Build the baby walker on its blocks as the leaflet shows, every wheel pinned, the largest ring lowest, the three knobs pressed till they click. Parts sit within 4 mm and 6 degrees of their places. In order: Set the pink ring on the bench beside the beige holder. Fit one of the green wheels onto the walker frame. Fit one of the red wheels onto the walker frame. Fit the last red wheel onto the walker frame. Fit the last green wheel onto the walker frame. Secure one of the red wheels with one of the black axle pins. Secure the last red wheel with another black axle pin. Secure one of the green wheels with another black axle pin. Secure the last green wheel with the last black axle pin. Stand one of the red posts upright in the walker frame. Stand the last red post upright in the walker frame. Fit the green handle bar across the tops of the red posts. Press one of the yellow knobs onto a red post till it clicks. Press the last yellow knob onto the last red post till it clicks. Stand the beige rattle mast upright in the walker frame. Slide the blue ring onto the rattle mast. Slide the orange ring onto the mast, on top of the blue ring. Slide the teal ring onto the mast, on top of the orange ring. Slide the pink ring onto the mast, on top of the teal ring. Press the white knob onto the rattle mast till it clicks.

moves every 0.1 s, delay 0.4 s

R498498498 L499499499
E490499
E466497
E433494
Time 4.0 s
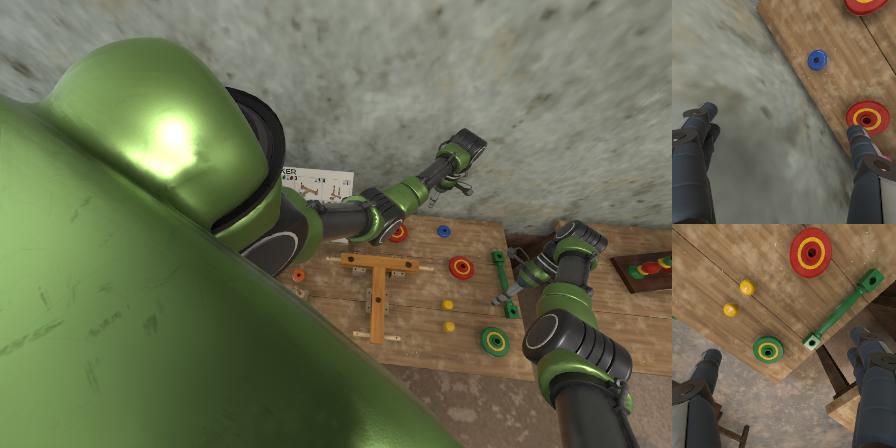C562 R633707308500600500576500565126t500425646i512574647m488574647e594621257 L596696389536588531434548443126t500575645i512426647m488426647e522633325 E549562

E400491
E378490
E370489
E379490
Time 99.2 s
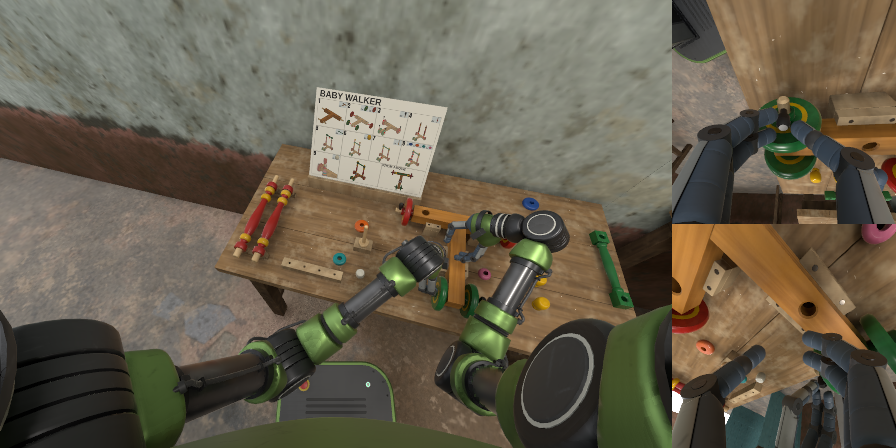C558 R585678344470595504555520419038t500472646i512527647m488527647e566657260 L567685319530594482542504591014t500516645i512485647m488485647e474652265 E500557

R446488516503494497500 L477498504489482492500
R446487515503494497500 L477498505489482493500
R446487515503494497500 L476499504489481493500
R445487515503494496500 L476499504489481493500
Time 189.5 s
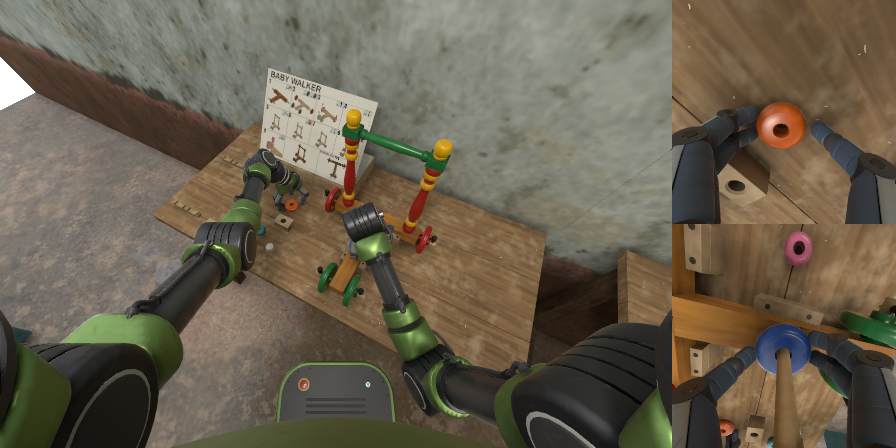C558 R519685349500600497484497401053t500463645i512533647m488533647e551658259 L461708404497600499595503531052t500536645i512467646m488467647e446626316 E500557

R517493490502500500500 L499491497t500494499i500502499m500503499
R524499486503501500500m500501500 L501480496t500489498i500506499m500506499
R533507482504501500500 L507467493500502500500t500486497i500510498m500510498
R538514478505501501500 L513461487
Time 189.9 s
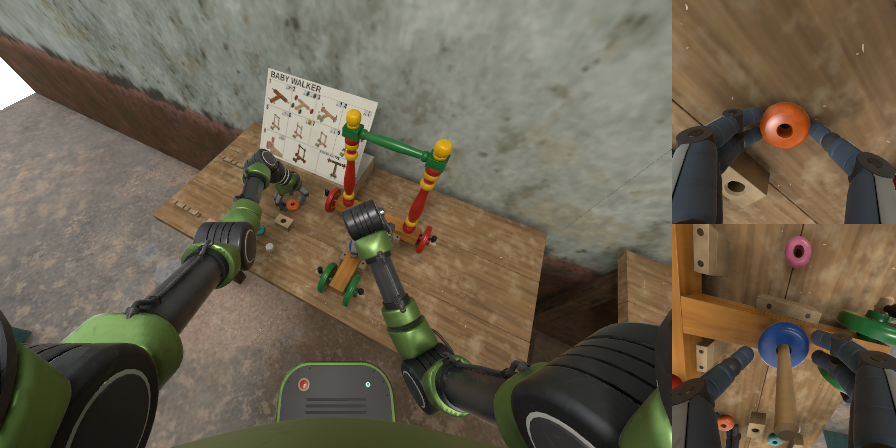C558 R520681349501600498484498401061t500459645i512537647m488538647e551658259 L461708404498600500595502531046t500534646i512471647m488471647e446627316 E500557

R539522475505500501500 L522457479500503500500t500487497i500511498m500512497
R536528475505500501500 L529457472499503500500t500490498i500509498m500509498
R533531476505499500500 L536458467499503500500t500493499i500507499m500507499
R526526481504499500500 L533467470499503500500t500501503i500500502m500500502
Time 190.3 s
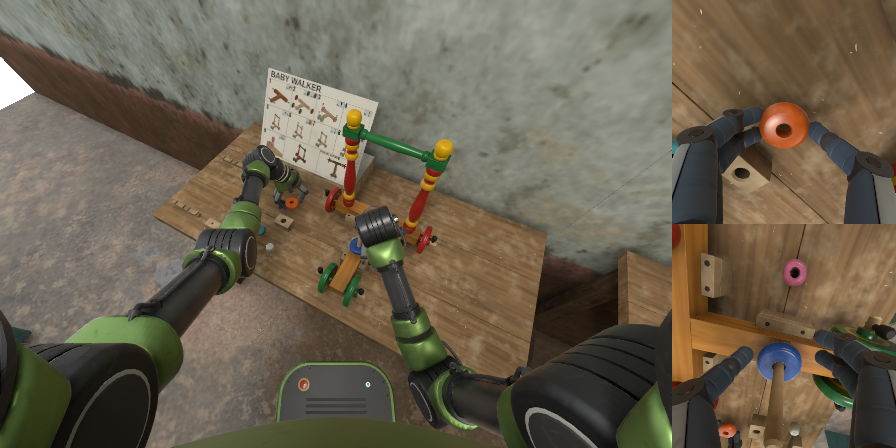C558 R529682344500600502484502401063t500459645i512539647m488539647e556659248 L462701402498600499595502530040t500530645i512473646m488473646e447632311 E500557

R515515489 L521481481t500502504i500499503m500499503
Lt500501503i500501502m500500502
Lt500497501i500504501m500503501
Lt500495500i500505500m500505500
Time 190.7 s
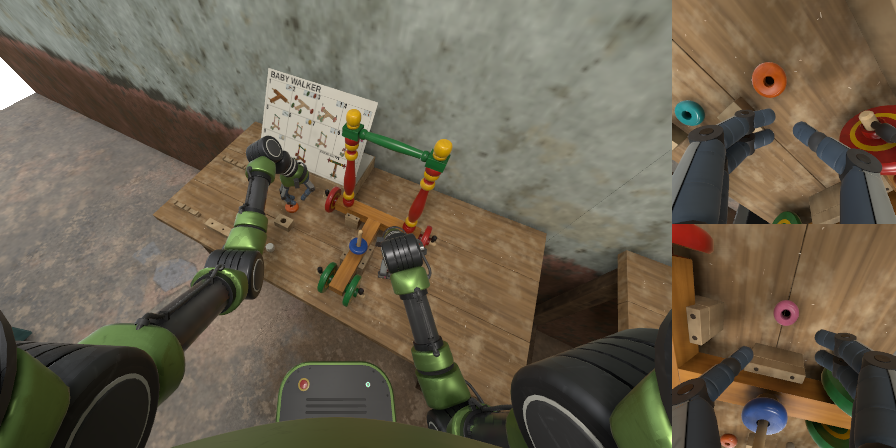C558 R542692336499600508484508402063t500459645i512539647m488539647e561658231 L472686393498600499596502526014t500516642i512485644m488485644e451639302 E500557

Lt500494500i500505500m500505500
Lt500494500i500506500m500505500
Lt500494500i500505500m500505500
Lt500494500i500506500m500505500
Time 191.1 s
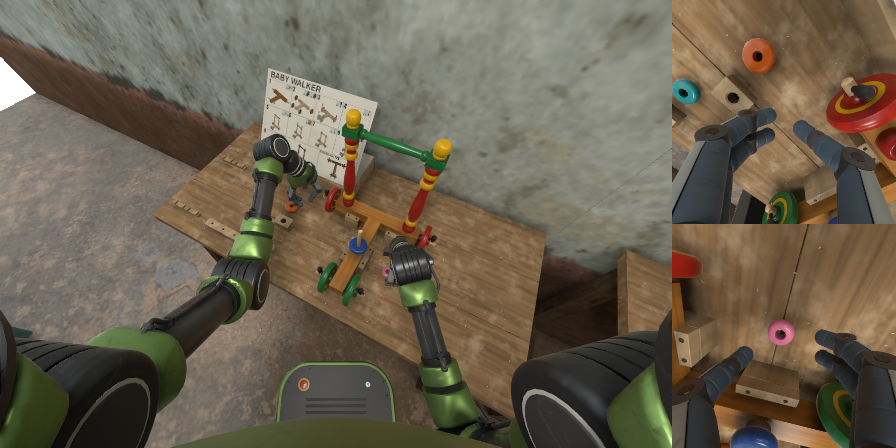C558 R544694334499600509484509402063t500459645i512539647m488539647e561657229 L476683390498600499597502525015t500517646i512485647m488485647e452640301 E500557

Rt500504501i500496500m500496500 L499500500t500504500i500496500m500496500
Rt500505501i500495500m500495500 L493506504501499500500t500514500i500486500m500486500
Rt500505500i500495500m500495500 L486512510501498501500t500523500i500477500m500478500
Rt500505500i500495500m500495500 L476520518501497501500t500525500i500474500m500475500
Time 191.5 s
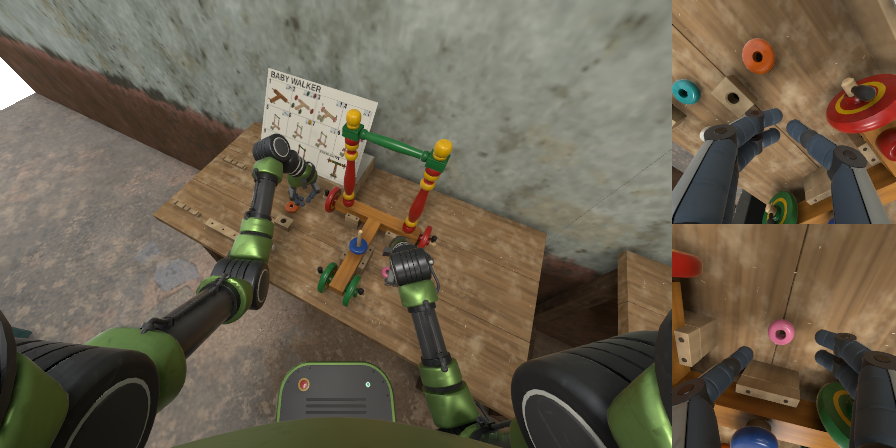C558 R544694334499600510484509402063t500459645i512539647m488539647e561657229 L476683390498600499597502525002t500510646i512491647m488491647e452640301 E500557

Rt500504499m500497499 L469525523501497501500
Rt500502500m500497500 L468526524501497500500
Rt500505499i500496499m500496499 L472525521501497500500
Rt500500501i500499500m500499500 L481523514500498500500
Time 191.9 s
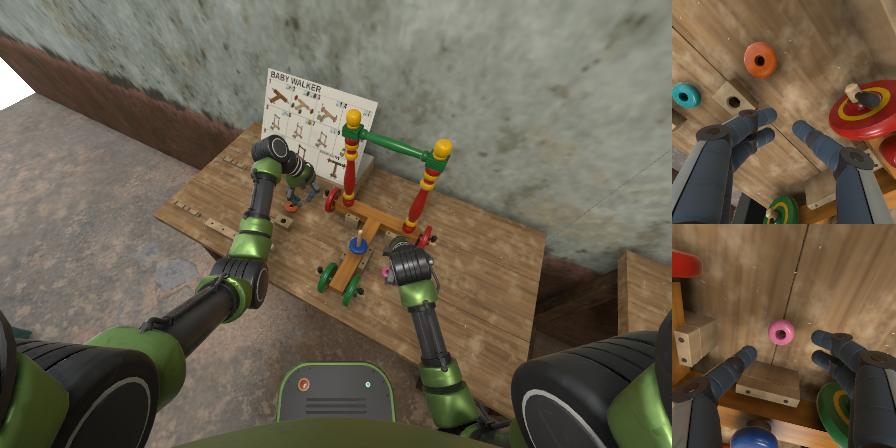C558 R544694334499600510484509402053t500464646i512535647m488535647e561657229 L473686393497600499596503527032t500525646i512476647m488476647e450639303 E500557

Rt500499500 L489520508500498500500
L495512503500499500500
hold
hold
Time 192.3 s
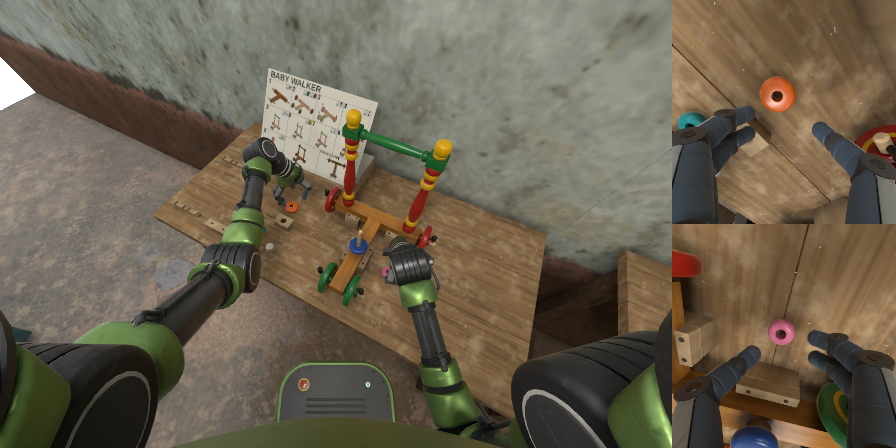C558 R544694334499600509484509402045t500469645i512531646m488531646e561657229 L463695401497600500595503530059t500538646i512462647m488463647e447633310 E500557

L500500499
hold
hold
L501507499
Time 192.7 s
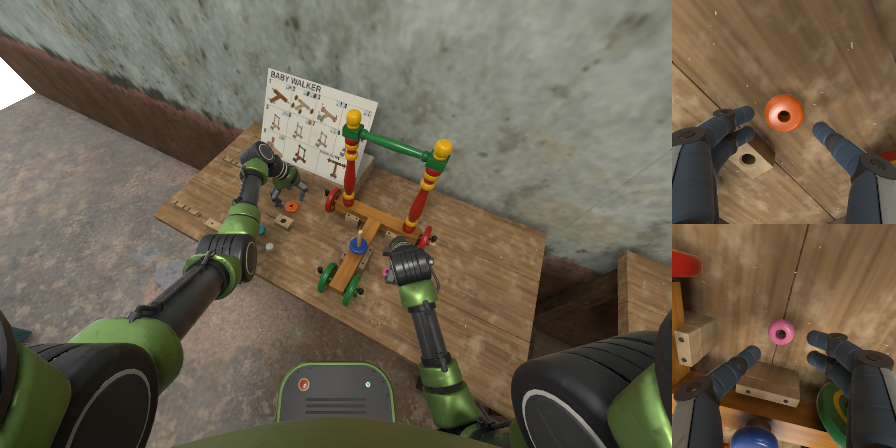C558 R544694334499600509484509402047t500467645i512531647m488531646e561657229 L460700402497600499595503531060t500539646i512462647m488462647e446631312 E500557

L501516499
L501521498
L501520498
L501512498
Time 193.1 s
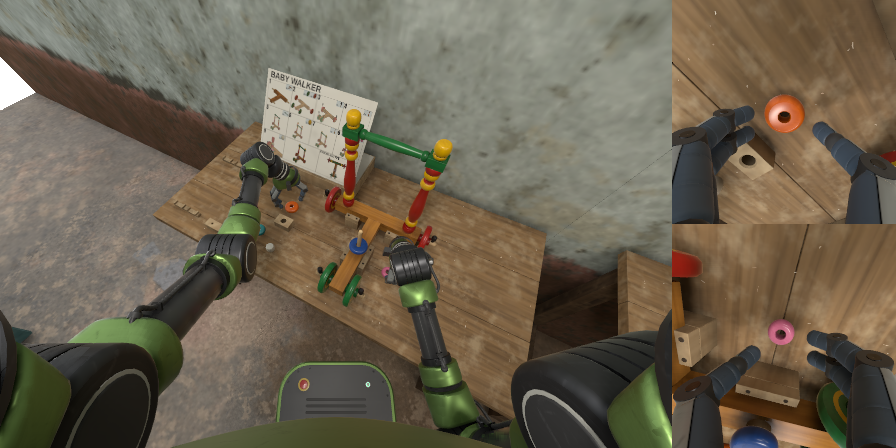C558 R544694334499600509484509402047t500467645i512531647m488531646e561657229 L460700403497600499595503531060t500539646i512462647m488462647e446631312 E500557

L500505499
hold
hold
hold
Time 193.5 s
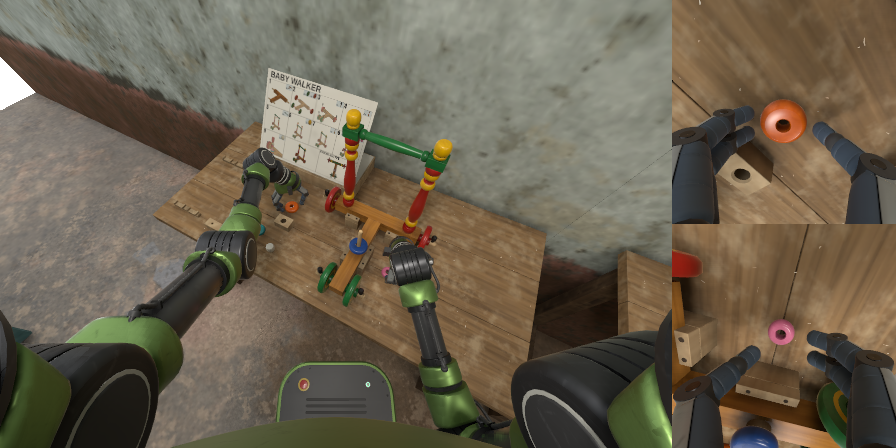C558 R544694334499600509484509402047t500467645i512531647m488531646e561657229 L461707402497600499595503531060t500539646i512462647m488462647e446629313 E500557

hold
Lt500501499
hold
L500500499
hold
Lt500500501
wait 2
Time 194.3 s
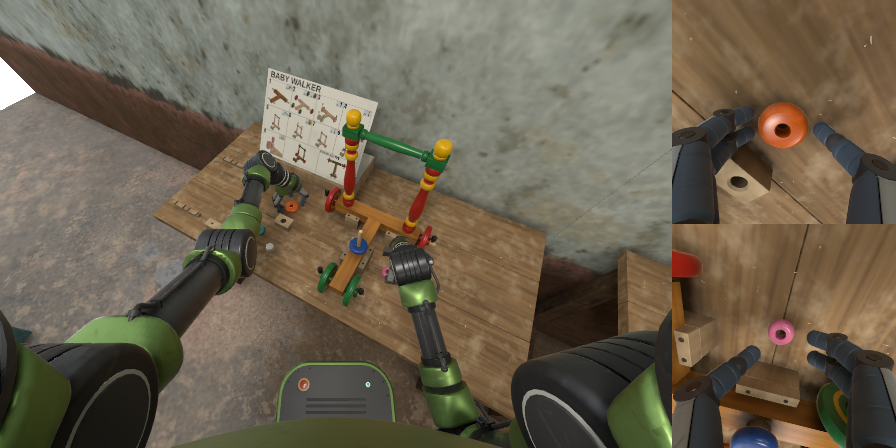C558 R544694334499600509484509402047t500467645i512531647m488531646e561657229 L461708402497600499595503531060t500539645i512462647m488462647e446629314 E500557

L500501499t500495500i500505500m500505500
L500502499
Lt500495500i500505500m500505500
Lt500495500i500505500m500505500
Lt500495500i500506500m500505500
Lt500495500i500506500m500506500
Lt500495500i500506500m500506500
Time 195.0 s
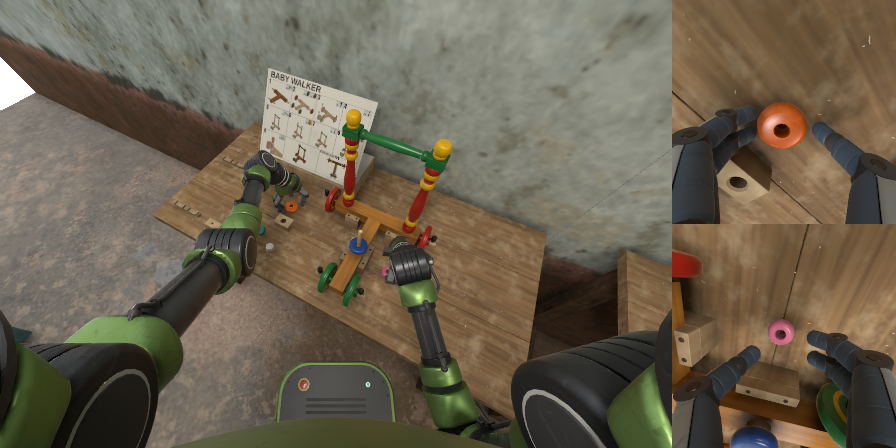C558 R544694334499600510484509402047t500467645i512531647m488531646e561657229 L461708403498600499595502531054t500537646i512466647m488466647e446629314 E500557

L499500498t500499500i500506500m500506500
L499491498499501501500t500496499i500503499m500502499
L500480496t500490498i500505498m500505498
L505467494500502500500t500485496i500508497m500508497
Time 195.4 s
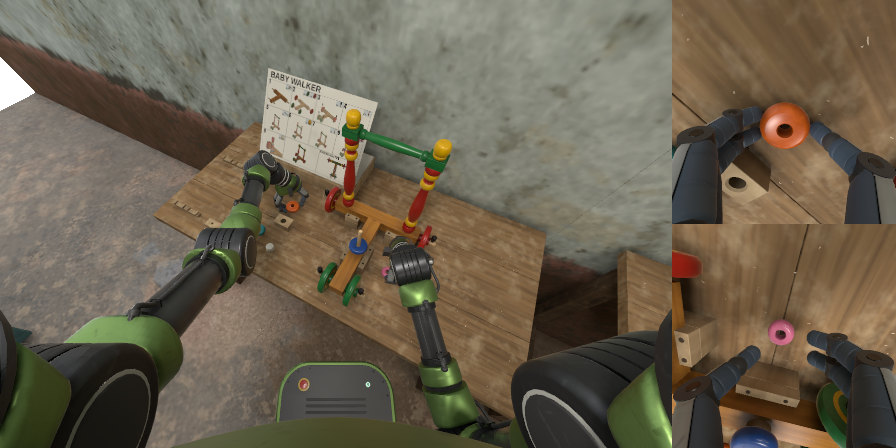C558 R544694334499600510484509402047t500467645i512531647m488531646e561657229 L461708403498600500595502531046t500535646i512472647m488472647e446629314 E500557

L512460488500503500500i500510497m500510497
L521457480500503500500t500486497i500511497
L528456474500503500500m500511497
L534457468500503500500
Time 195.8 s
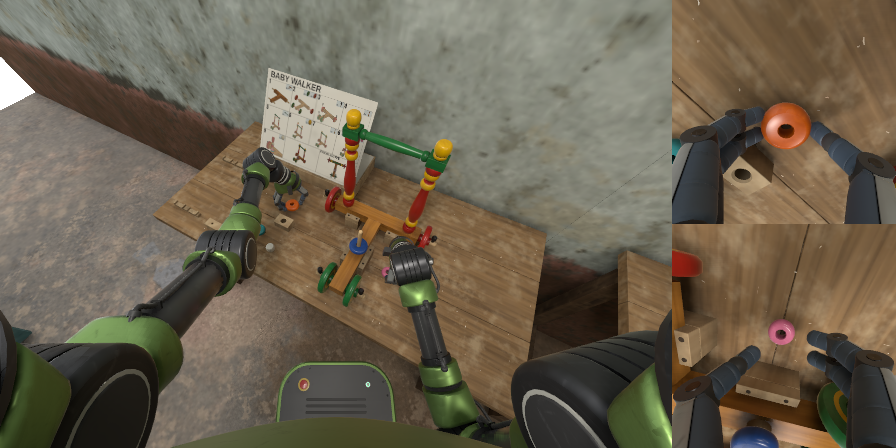C558 R544694334499600509484509402047t500467645i512531647m488531646e561657228 L461703402498600499595503530044t500533645i512473647m488472647e446631311 E500557

L538458466500503500500
L541461464500503500500
L542463464500503500500
L543465462499503500500
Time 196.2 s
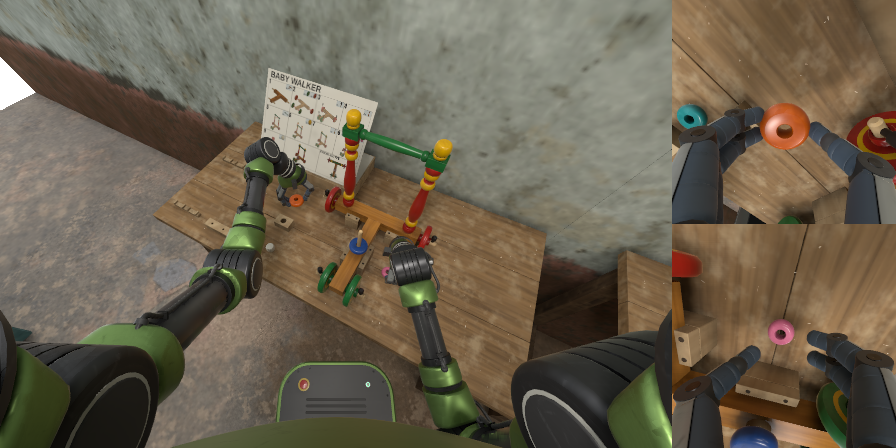C558 R544694334499600509484509402047t500467645i512531647m488531646e561657229 L470687394498600500596502527043t500532645i512473647m488472646e450639303 E500557

L543467461
L543469460499502499500
L543470459
L544472458500502500500
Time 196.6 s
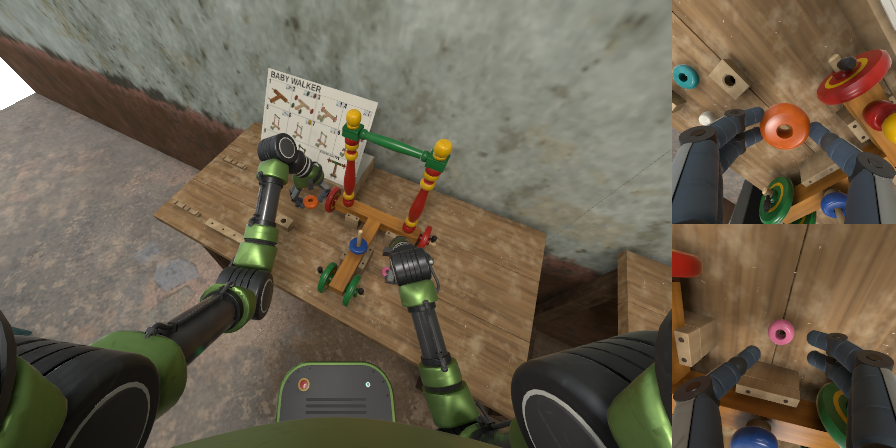C558 R544694334499600509484509402047t500467645i512531647m488531646e561657229 L485674381497600500597503523043t500532645i512473647m488472646e455644296 E500557

L544475457
L542479459
L538484462499501500500
L531492469
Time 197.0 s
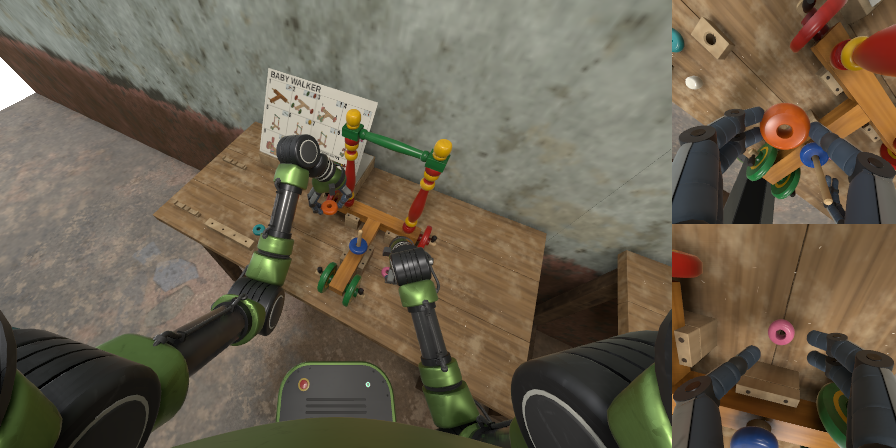C558 R544694334499600509484509402047t500467645i512531647m488531646e561657229 L501663367498600500598502521043t500532645i512473647m488472646e461646290 E500557

L523498476
L514505484
L508509490
L504508495
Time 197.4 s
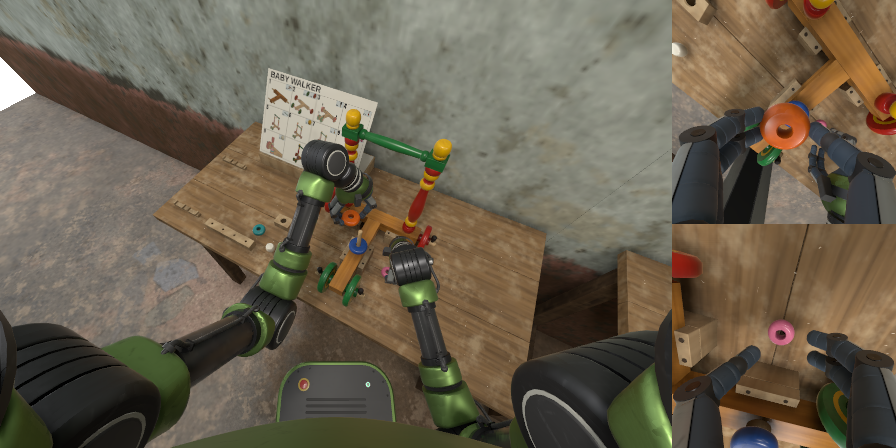C558 R544694334499600509484509402047t500467645i512531647m488531646e560657229 L515657354497600500598503520043t500532645i512473647m488472646e466647285 E500557

L501504497
hold
hold
hold
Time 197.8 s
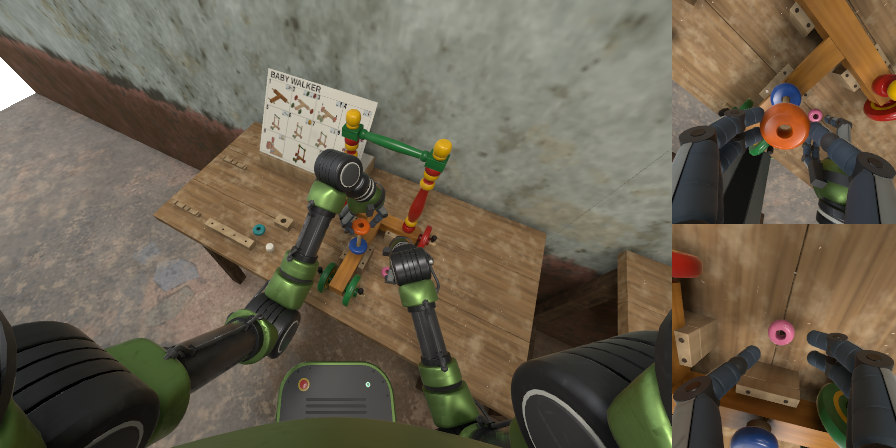C558 R544694334499600509484509402047t500467645i512531647m488531646e561657229 L519660349497600500598503519043t500532645i512473647m488472646e467649282 E500557

L499501500501500499500
L498502500502500499500
L498504499
L498507499
L499511499
L499516499
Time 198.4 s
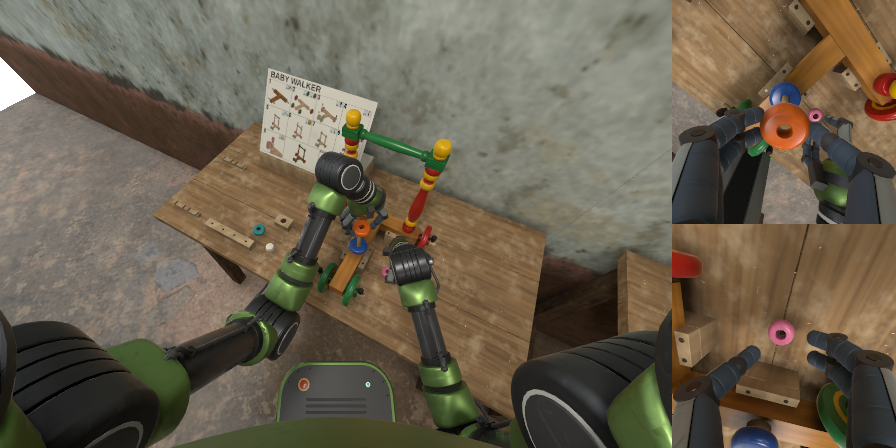C558 R544694334499600509484509402047t500467645i512531647m488531646e561657229 L519660349498600500598502519043t500532645i512473647m488472646e467649281 E500557

L500520499
L500525499
L500529499
L499532499
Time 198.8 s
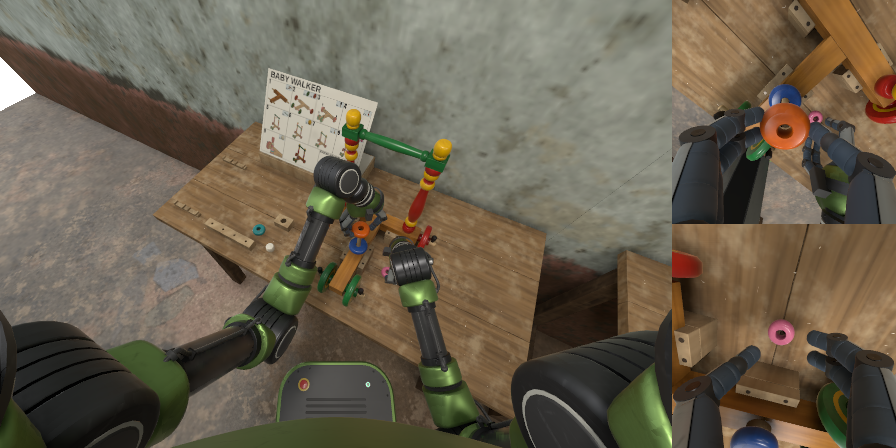C558 R544694334499600509484509402047t500467645i512531647m488531646e561657229 L519663349498600501598502519043t500532645i512473647m488472646e466650280 E500557

L499528499501500500500
L499522499
L500514499
L500508499
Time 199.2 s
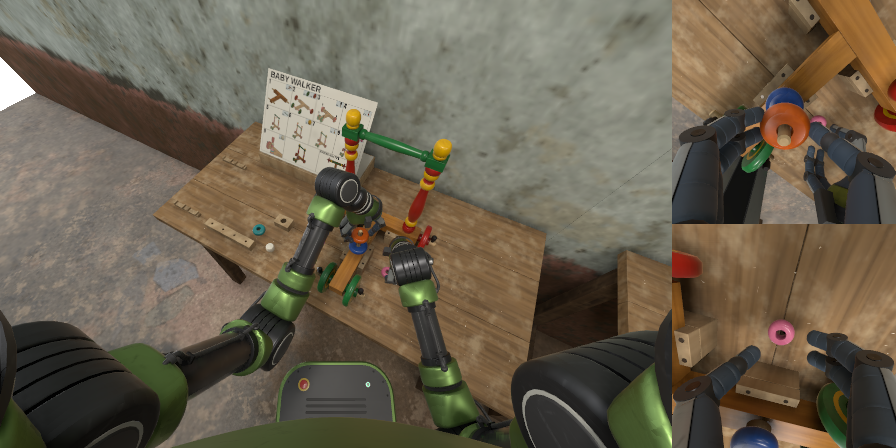C558 R544694334499600509484509402047t500467645i512531647m488531646e561657229 L519673349498600501598502519043t500532645i512473647m488472646e464652276 E500557

L500504499
hold
hold
hold
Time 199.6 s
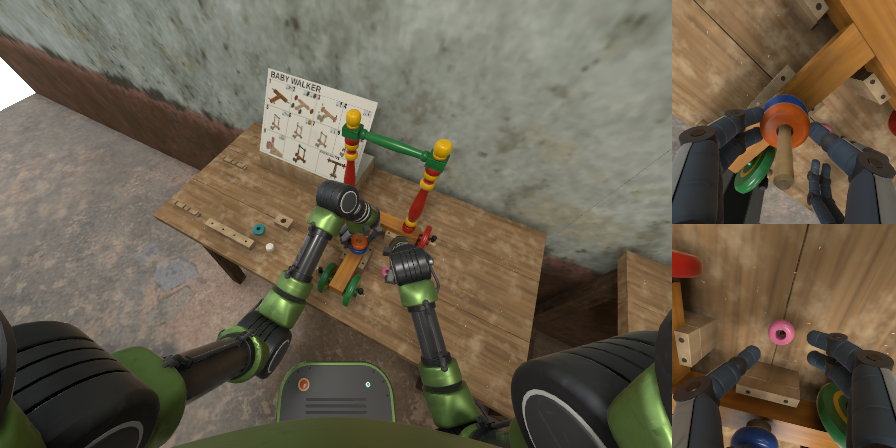C558 R544694334499600509484509402047t500467645i512531647m488531646e561657229 L519680349498600502598502519043t500532645i512473647m488472646e463653274 E500557

R499503501498503500500 Lt500491498i500509498m500508498
R499505504497505500500 L499498499t500497500i500503500m500503500
R498506506495506500500 Lt500501500i500499500m500499500
R498505507495507500500 L499497499t500502500i500498500m500498500
R499506506495507500500 L499492500t500503500i500497500m500497500
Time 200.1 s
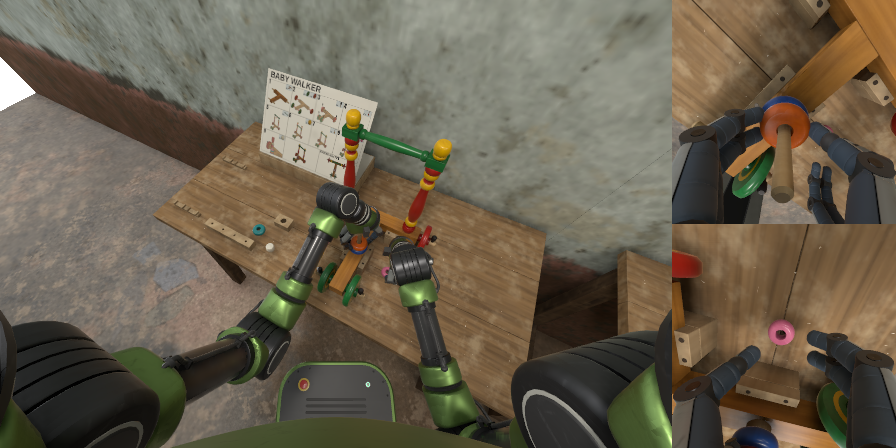C558 R544694334499600509484509402047t500467645i512531647m488531646e561657230 L519681349498600502598502519043t500532645i512473647m488472646e462653274 E500557

R499506505496507500500 L499487500t500504500i500496500m500496500
R499508503495506500500 L495484504t500504500i500493500m500494500
R499507501496506500500 L490485509500501499500t500501500
R499505500497504500500 L481488517m500496500
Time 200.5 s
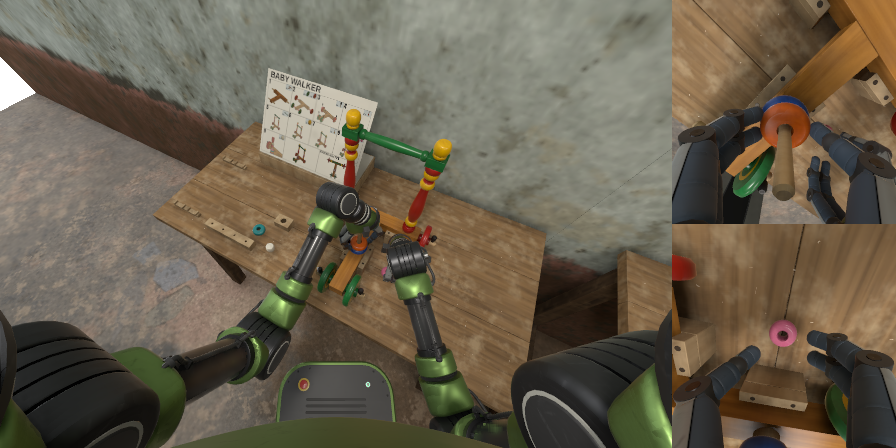C558 R544696337499600504477503403047t500467645i512531647m488531646e559658235 L519681349498600502598502519048t500535645i512471647m488470647e463653274 E500557

L473491525500502499500
L463496532500503499500
R500500499 L457500536501503499500
L453505534501503499500
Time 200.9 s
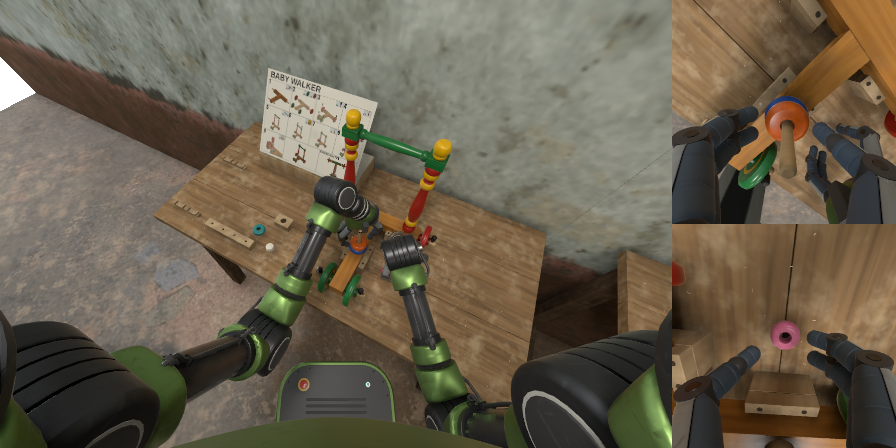C558 R543699338499600498469498405047t500467645i512531647m488531646e558659239 L516676352498600502598501519057t500538645i512465647m488465647e463652277 E500557

L452509529500503499500
L450513520500503499500
L447516513500503499500
L443518508500503500500
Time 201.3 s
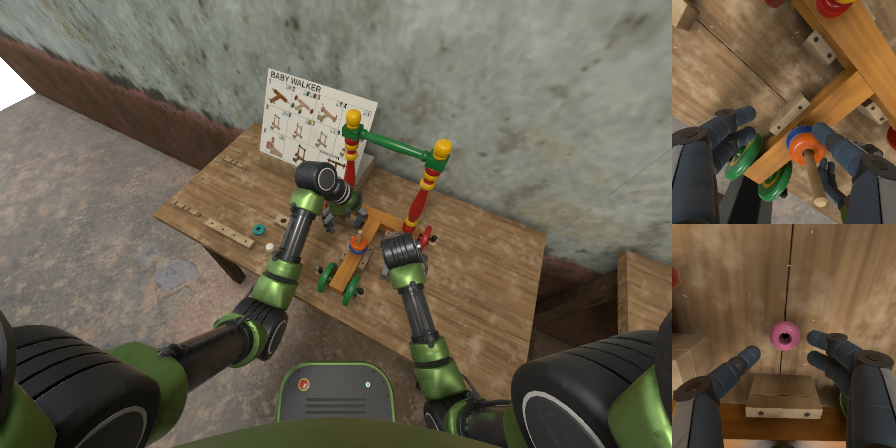C558 R543700338499600498468497405047t500467645i512531647m488531646e558659239 L503675363500600502599500516057t500538645i512464647m488464647e459650284 E500557

L440518505500504500500
L439517505500504500500
L438515505500504500500
L438514507500504501500
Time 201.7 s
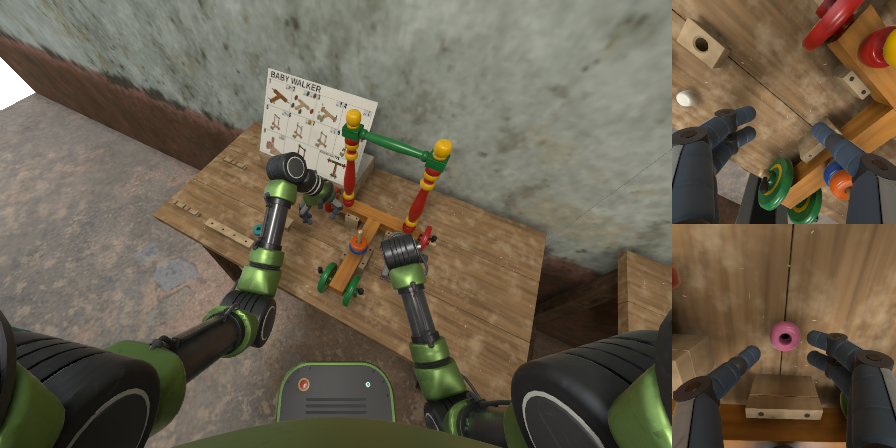C558 R544700337499600498468497405047t500467645i512531647m488531646e558659239 L485679371502600502599498512057t500538645i512464647m488464647e452649286 E500557

L439514508499505502500
L441516508499505502500
L444517508499505503500
L453519506499505503500
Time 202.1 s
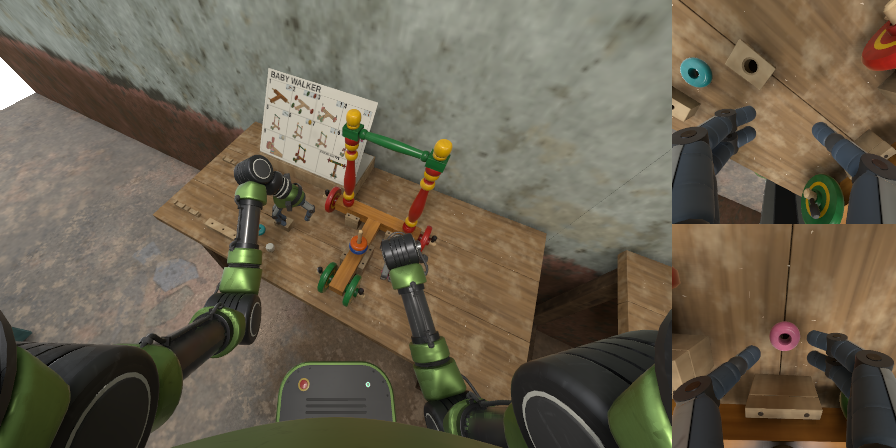C558 R544700338499600498468497405047t500467645i512531647m488531646e559659239 L463686373502600502600498507057t500538645i512464647m488464647e445649287 E500557

L463519505
L476520503500503502500
L486518502500502502500
L494512500
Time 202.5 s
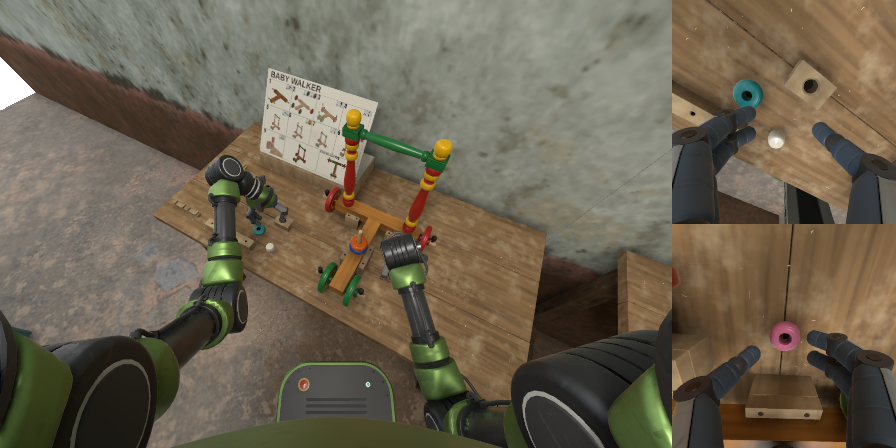C558 R544700338499600498468497405047t500467645i512531647m488531646e559659239 L443692376500600500600500501057t500538645i512464647m488464647e438646292 E500557

hold
hold
hold
hold
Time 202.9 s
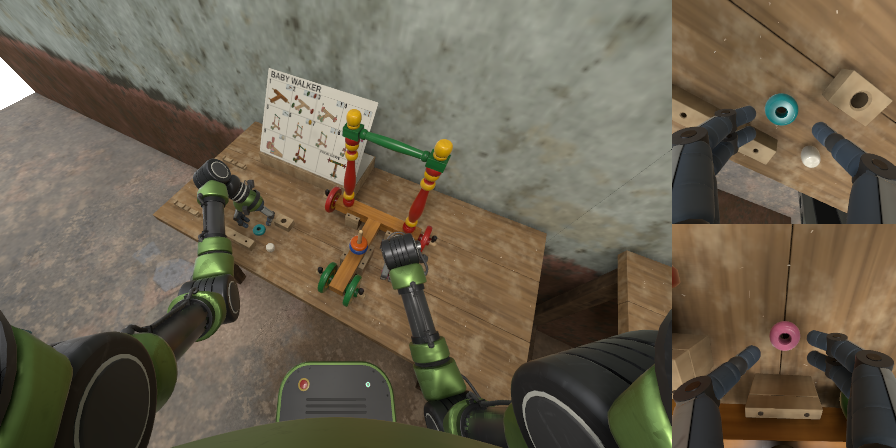C558 R544700337499600498468497405047t500467645i512531647m488531646e559659239 L434699377498600499600502497057t500538645i512464647m488464647e436645294 E500557

hold
L501499499
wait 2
L502508499t500498500i500502500m500502500
L502517499500501500500t500494499i500505499m500505499
L502522499t500498500i500502500m500502500
L501520499t500500501m500499500
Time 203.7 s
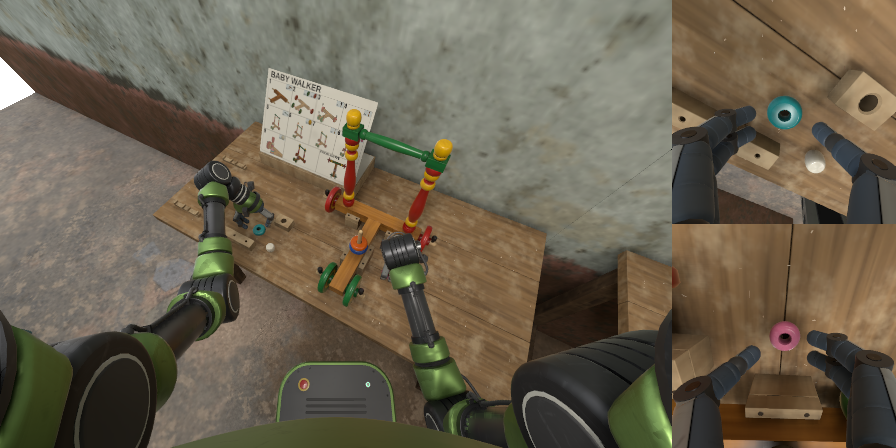C558 R544700337499600498468497405047t500467645i512531647m488531646e559659239 L434700377497600500600503497057t500538645i512464647m488464647e436645293 E500557

L500512500t500502501i500498500m500498500
L500505499i500499500m500499500
hold
hold
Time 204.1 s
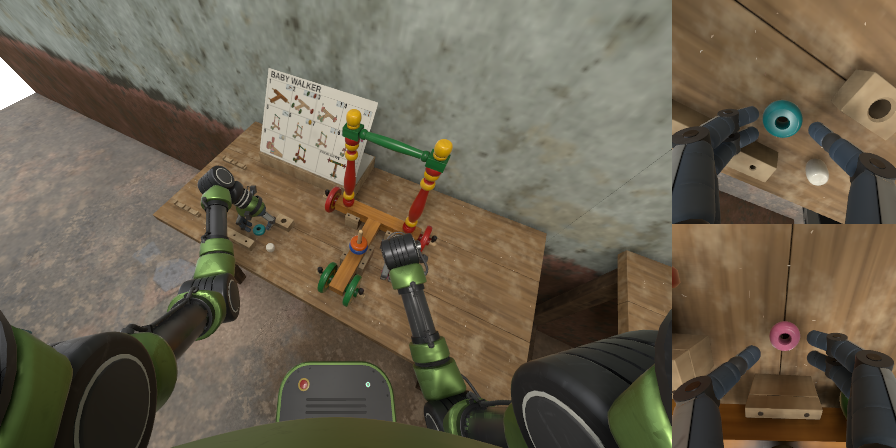C558 R544700337499600498468497405047t500467645i512531647m488531646e559659239 L434707377497600499600503496052t500535645i512466647m488466646e436645294 E500557

hold
L500501500t500495500i500505500m500505500
L500502500501499499500
Lt500495500i500505500m500505500
Lt500495500i500505500m500505500
L499501499t500495500i500505500m500505500
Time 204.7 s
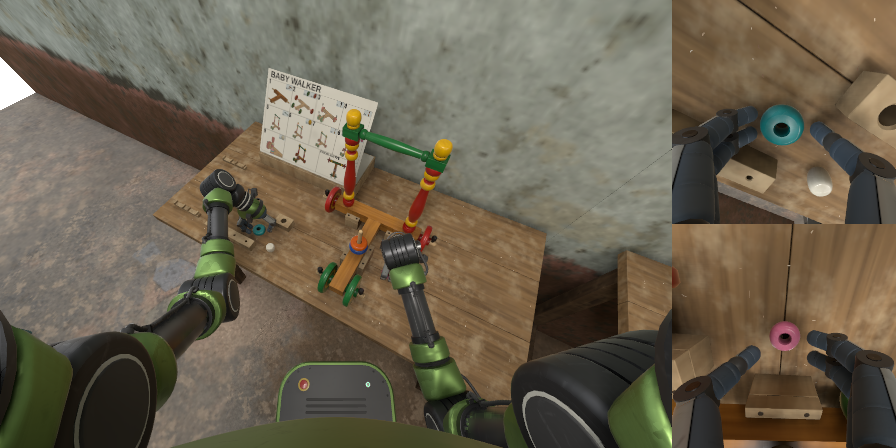C558 R544700337499600498468497405047t500467645i512531647m488531646e559659239 L434708377497600499600503496052t500535646i512466647m488466646e436645294 E500557

L499501499500500501500t500495500i500505500m500505500
Lt500495500i500505500m500505500
L500500499t500499500i500505500m500505500
L500493498t500497500i500501500m500501500
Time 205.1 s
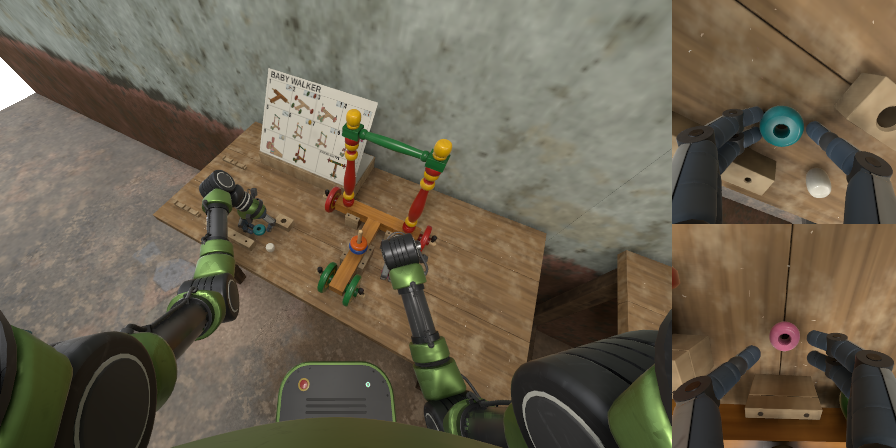C558 R544700338499600498468497405047t500467645i512531647m488531646e559659239 L434708378499600500600501497042t500531646i512472647m488472646e436645294 E500557

L502484498t500492498i500504499m500504499
L509473497500499500500t500487496i500508497m500507497
L518466495501498500500t500486496i500510497m500510497
L529462491501497500500i500511497m500511497
L538459489501496499500
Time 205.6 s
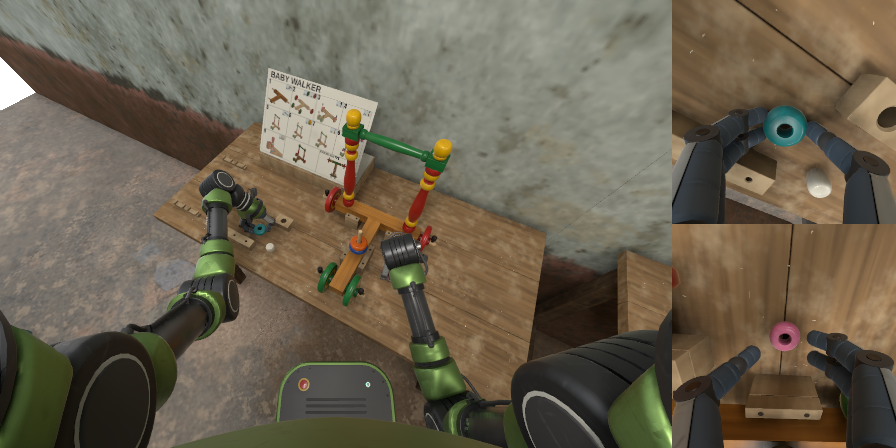C558 R544700338499600498468497405047t500467645i512531647m488531646e559659239 L434707377498600500600502497038t500530646i512475647m488475647e436645293 E500557

L544459488500495499500
L548459487500495499500
L549461485500494500500
L549462484500494500500
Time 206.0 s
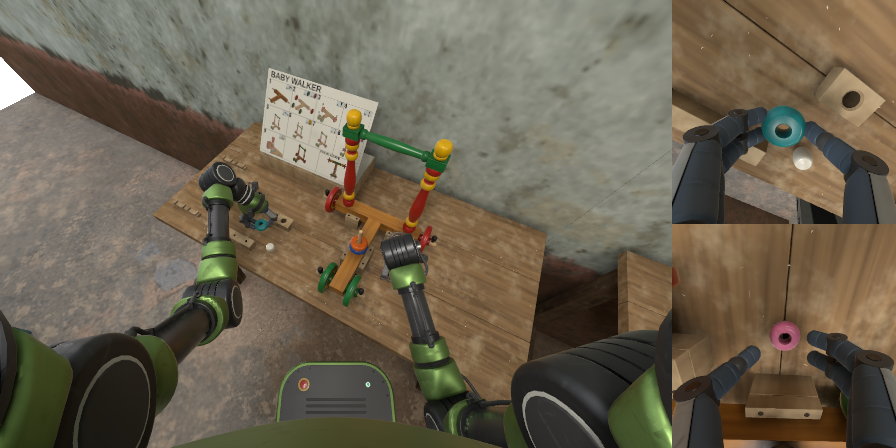C558 R544700337499600498468497405047t500467645i512531647m488531646e559659239 L441695376498600501600502500035t500527645i512475647m488475646e440647289 E500557

L550464483500494499500
L551466482500493499500
L553470480500493499500
L555473479499493500500
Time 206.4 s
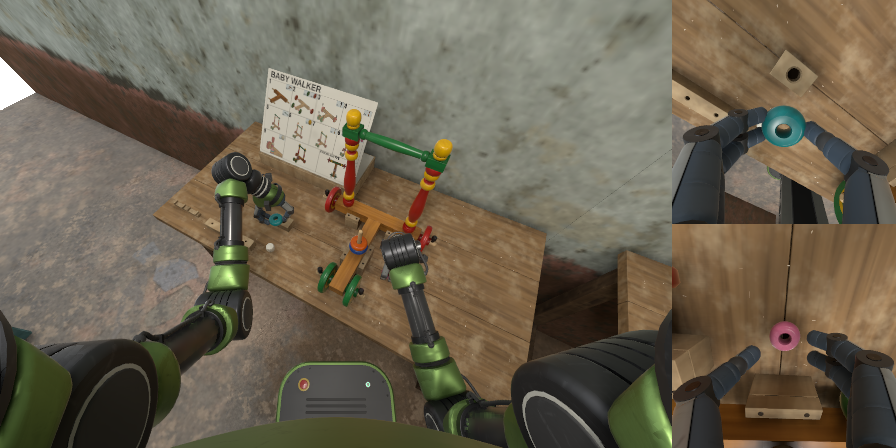C558 R544700337499600498468497405047t500467645i512531647m488531646e559659239 L458681371498600502600502507035t500527645i512475647m488475646e446650286 E500557

L556476479499493500500
L556478479499492500500
L556480479500492500500
L556481478500492500500
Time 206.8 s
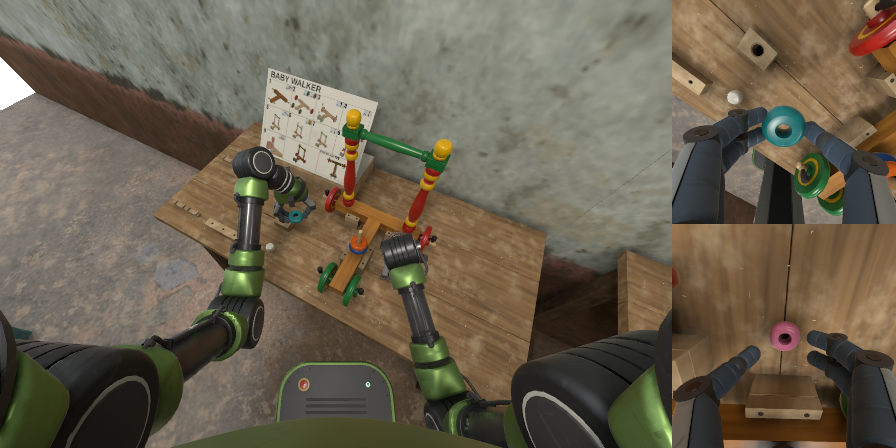C558 R544700338499600498468497405047t500467645i512531647m488531646e559659239 L476669365498600502599501515035t500527645i512475647m488475646e452650284 E500557

L555484479500492500500
L552487480499492499500
L544492483499493499500
L534497487499495500500
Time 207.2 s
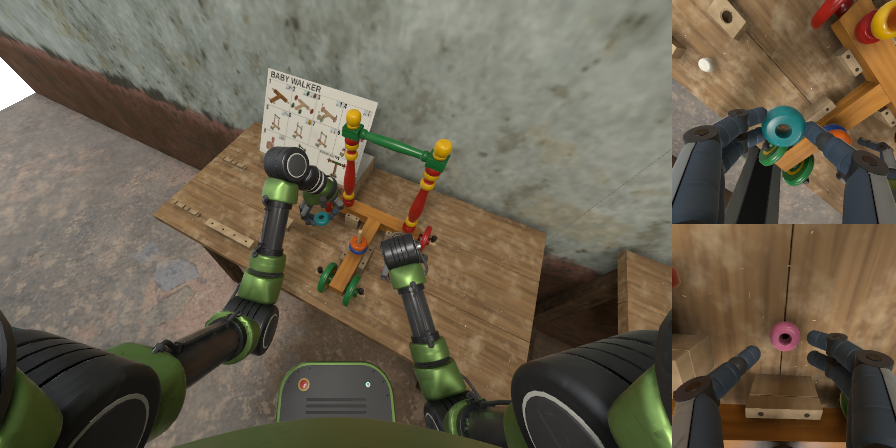C558 R544700338499600498468497405047t500467645i512531647m488531646e558659239 L497662358498600501597502524035t500527645i512475647m488475646e459650282 E500557

L522503491500496500500
L513506494
L505506497
hold
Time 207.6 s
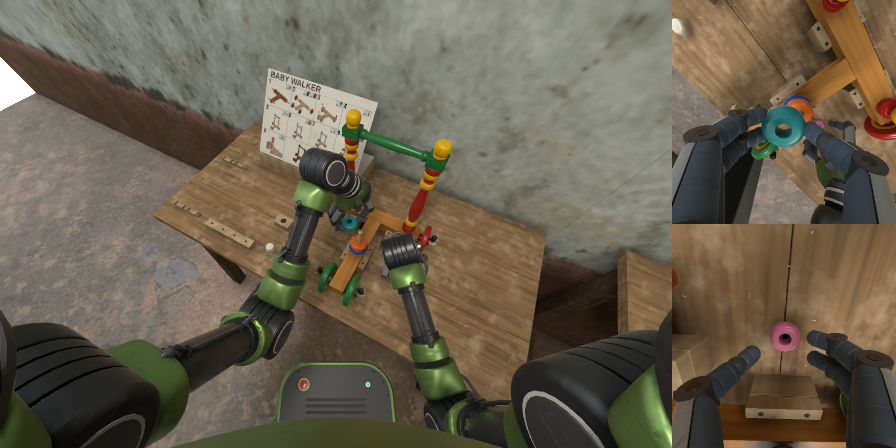C558 R543700338499600498468497405047t500467645i512531647m488531646e558659239 L514658351498600499594502533035t500527645i512475647m488475646e466649282 E500557

hold
hold
hold
hold
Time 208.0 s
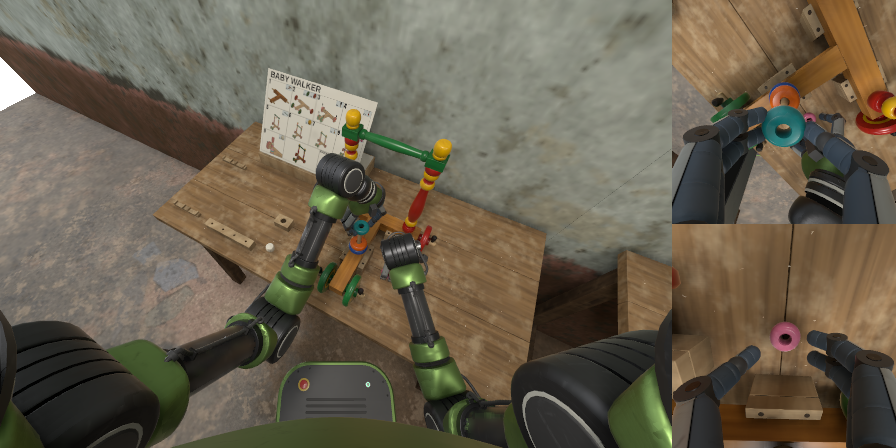C558 R543700338499600498468497405047t500467645i512531647m488531646e558659239 L519660350498600499593502536035t500527645i512475647m488475646e467649281 E500557

L499499498
L498499498
hold
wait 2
R499509499 L500501499
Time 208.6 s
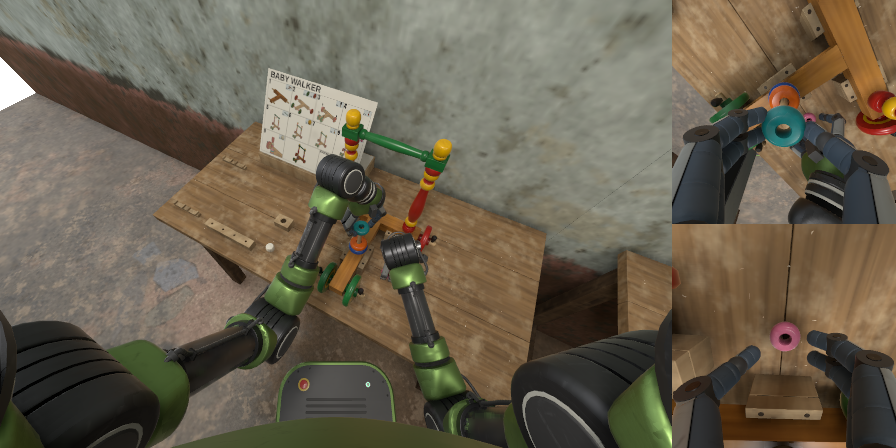C558 R543700338499600498468497405047t500467645i512531647m488531646e558659239 L519660349498600499593502536035t500527645i512475647m488475646e467650280 E500557

R499518499 L500503499500500501500
R500523498 L500505499
R500520499 L500507499
R500513499 L499511499
L499515500
